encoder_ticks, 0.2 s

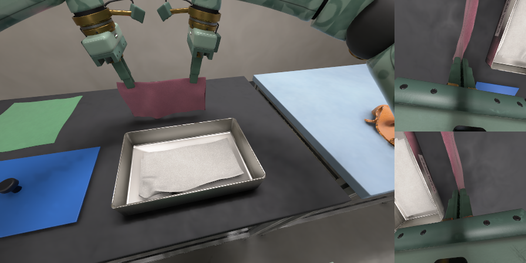R joints 129 21 -96 72 -100 109 -70, 611 -86 145, 1 18 -98, 100 -5 1, 2. L joints 123 19 -85 68 -116 121 -82, 619 89 145, 0 -15 -99, -100 5 -1, 2. Torso joints 165. Base. Camera 228 -17 344, 66 -14 -74, -20 -98 0
3520,2288,955,2870,909,3283,1249,2,3447,2269,1078,2825,731,3419,1113,2,165,0,0,2048

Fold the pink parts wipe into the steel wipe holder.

3527,2364,959,2981,911,3283,1275,1,3431,2276,1109,2921,731,3407,1223,0,165,0,0,2049
